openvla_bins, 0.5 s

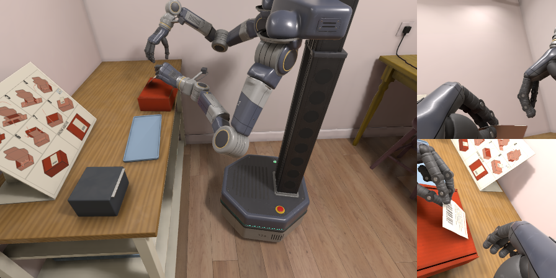R -242 -403 1130, 0 79 61, -75 41 -53, 63, tips 15 8 124, 21 86 126, 4 85 126, -13 86 121, -27 89 109. L -217 -303 1029, -61 -17 77, 57 58 58, 0, tips 16 -41 123, 24 -51 126, 6 -51 125, -10 -43 56, -22 -42 51. Base. Camera 1310, -2 -78 -63

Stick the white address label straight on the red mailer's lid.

128 128 128 128 128 128 166 128 128 128 128 128 128 128 128 128 128 128 128 128 128 128 140 137 135 128 128 128 1 128 128 128 128 128 128 128 128 128 128 128 128 128 128 128 128 128 128
